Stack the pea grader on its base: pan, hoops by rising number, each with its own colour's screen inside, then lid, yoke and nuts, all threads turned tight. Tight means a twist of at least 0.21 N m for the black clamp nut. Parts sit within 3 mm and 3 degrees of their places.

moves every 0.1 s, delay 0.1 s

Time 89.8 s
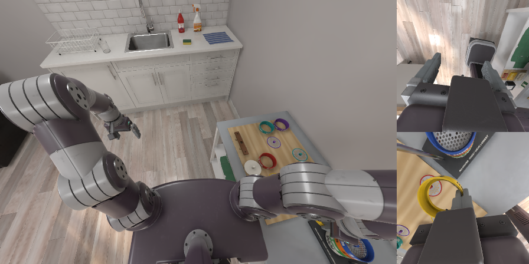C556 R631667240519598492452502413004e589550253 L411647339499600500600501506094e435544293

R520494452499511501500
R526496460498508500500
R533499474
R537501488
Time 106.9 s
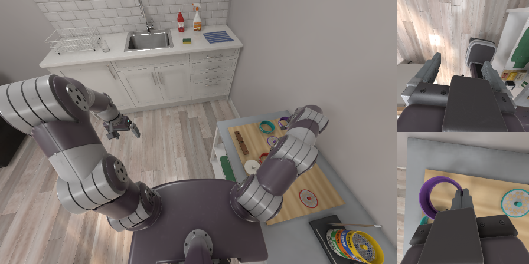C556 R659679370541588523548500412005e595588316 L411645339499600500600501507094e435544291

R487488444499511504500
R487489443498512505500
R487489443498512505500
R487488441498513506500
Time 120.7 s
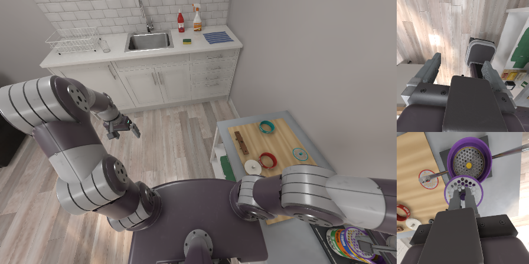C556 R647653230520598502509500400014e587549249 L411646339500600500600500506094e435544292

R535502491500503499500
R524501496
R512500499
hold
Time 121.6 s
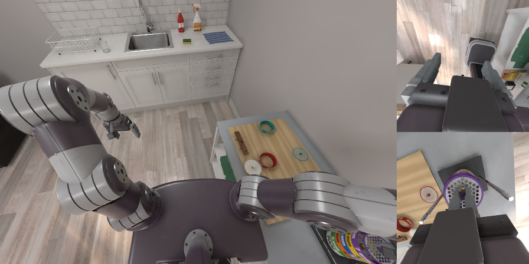C556 R660654227521598501505500400014e597557246 L411646339499600500600501507094e435544292

R500513501
R500515501
R499515500
R499511500
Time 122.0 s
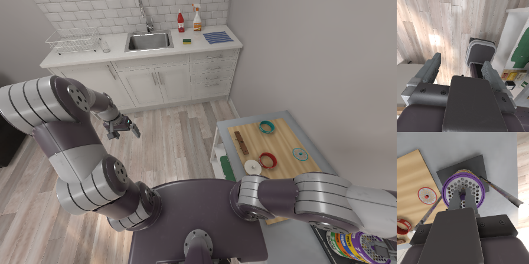C556 R661659227520598501505500400014e599559245 L411646339499600500600501507094e435544292

R499506500
R499501500
hold
hold
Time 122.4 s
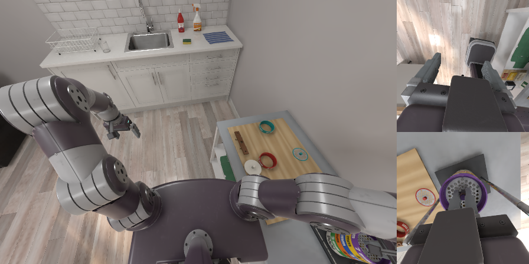C556 R661663227520598501505500400014e601561245 L411646339499600500600501507094e435544292

hold
hold
R499499501
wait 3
R499499500500500500510
hold
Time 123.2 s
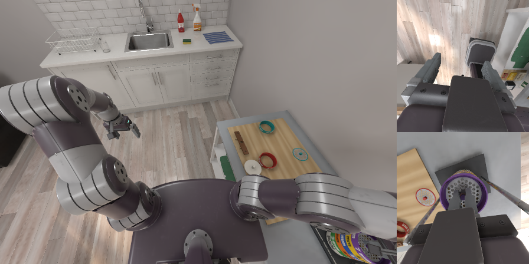C556 R661663227521598501505500400014e600561245 L411646339499600500600501507094e435544292

hold
hold
R500493500
R500481500
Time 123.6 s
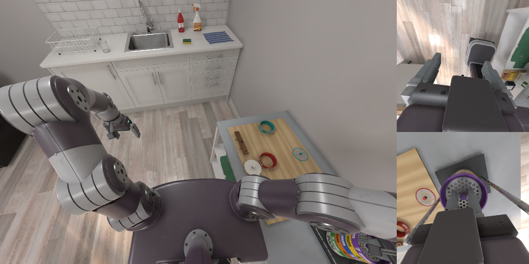C556 R661663227520598501505500400024e600561245 L411646339499600500600501507094e435544292

R494476501
R485479503
R473487507499498500500
R461496513498497500500
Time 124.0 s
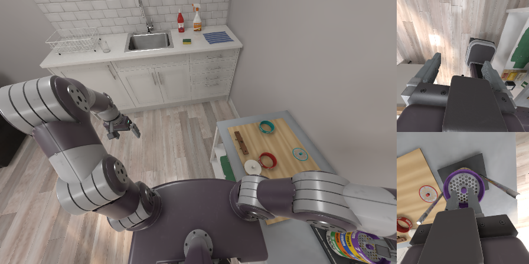C556 R658655228521598501505500400024e596556246 L411646339499600500600501507094e435544292

R457503522498496501500
R460508532498496501500
R467513539498495501493
R473515544498495501500
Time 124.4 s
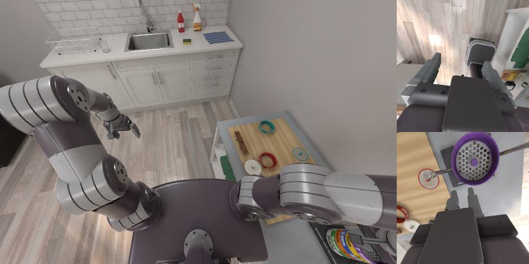C556 R642656237521598499510497401024e586548252 L411646339499600500600501507094e436544292

R478516547499495501500
R481517549501494501500
R482517550502494501500
R482517550502494500500
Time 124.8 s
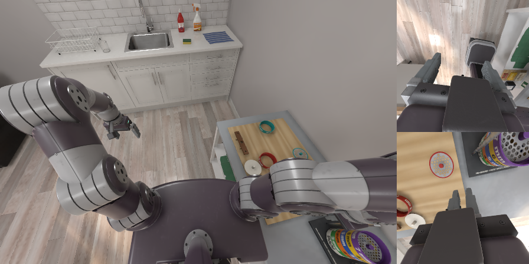C556 R632663256520598498518495402017e584548261 L411646339499600500600501507094e435544292

R482517550503495500500
R482518550503495500500
R482518552502494500500
R482517552501494500500
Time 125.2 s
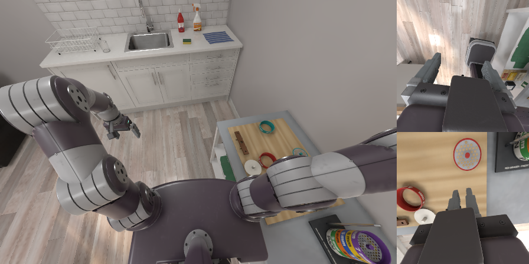C556 R625670277520598502526497403017e586551271 L411646339499600500600501507094e435544291

R481517553501495500500
R480518550502495500500
R482519547502495500500
R484520542502496500500
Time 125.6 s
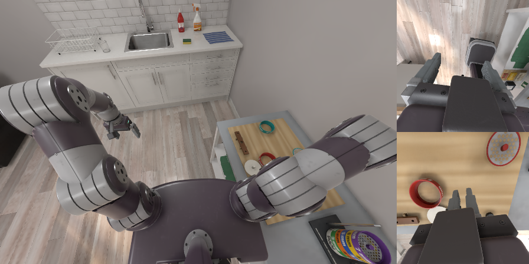C556 R618677298520598504533497406017e580559282 L411646339499600500600501507094e436544291

R488520532503498501500
R492518520
R496513510
R499506503501499500500
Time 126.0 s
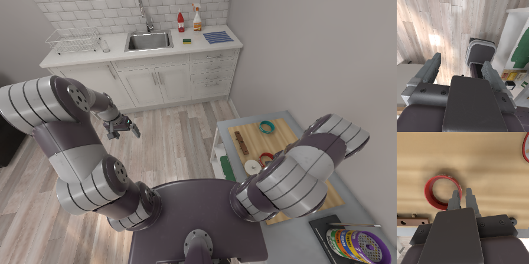C556 R613686312519598507536499407017e578567289 L411646339499600500600501506094e435544291

R499501500
hold
hold
R500507500
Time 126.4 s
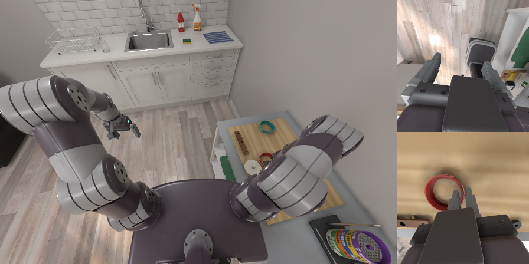C556 R613687313519598508537500407017e578569290 L411646339499600500600501507094e435544291

R499515500
R499518500
R499516500
R499509499
